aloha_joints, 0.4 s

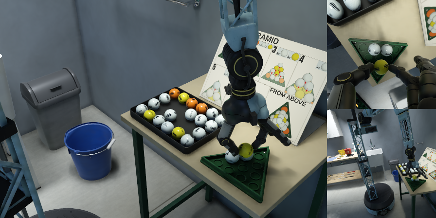R joints 65 78 4 92 -13 2 -12, 379 -570 94, 10 -9 -99, 76 -64 14, 37, tips 0 -32 176, 30 95 176, 0 28 178, -30 108 170. Torso joints 917. Camera -353 -851 736, 66 51 -56, 59 -80 -3
[1.132, 1.369, 0.063, 1.606, -0.220, 0.042, -0.206, 0.24, 0.000, -0.032, 0.176, 0.030, 0.095, 0.176, 0.000, 0.028, 0.178, -0.030, 0.108, 0.170, 0.917]

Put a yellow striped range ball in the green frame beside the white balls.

[1.130, 1.391, 0.061, 1.585, -0.220, 0.038, -0.206, 0.14, 0.000, -0.024, 0.174, 0.030, 0.095, 0.176, 0.000, 0.017, 0.175, -0.030, 0.108, 0.170, 0.917]
